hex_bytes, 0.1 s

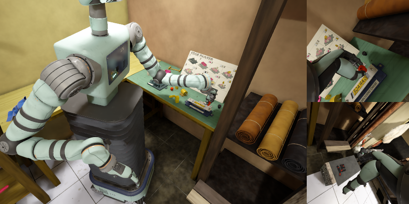R -110 660 307, 0 100 0, 95 0 -30, 81, tips 13 -10 103, 18 89 104, 3 90 105. L 337 639 768, -1 100 1, -81 0 -59, 15, tips 13 -26 104, 20 -53 105, 5 -53 105. Base. Camera 725, 0 64 77, 100 0 0

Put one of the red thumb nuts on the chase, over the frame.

80080080080080080000080080080080080080080080080082A80283B800800800FFF7F3811803800800800800800800800800800
